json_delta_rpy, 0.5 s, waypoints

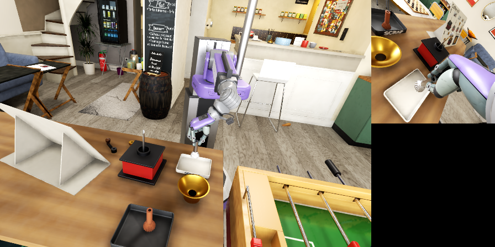R 551 -223 136, 0 0 -100, -6 -100 0, 8, tips 16 35 122, 24 59 122, 6 57 123, -8 28 65, -17 31 56. Base. Camera 1230 -431 612, -85 19 -48, 16 98 10

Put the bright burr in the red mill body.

{"arm": {"position": {"x": -18.2, "y": -59.3, "z": 61.9}, "rotation": {"roll": 0.0, "pitch": 0.0, "yaw": 0.5}, "grip": 0.00, "thumb": {"thumb_x": 0.2, "thumb_y": 19.7, "thumb_z": -8.0}, "index": {"index_x": -1.7, "index_y": -8.4, "index_z": -2.2}, "middle": {"middle_x": -0.7, "middle_y": -11.4, "middle_z": -5.5}, "ring": {"ring_x": -0.1, "ring_y": 0.0, "ring_z": -1.1}, "little": {"little_x": 0.4, "little_y": 0.0, "little_z": 0.7}}}
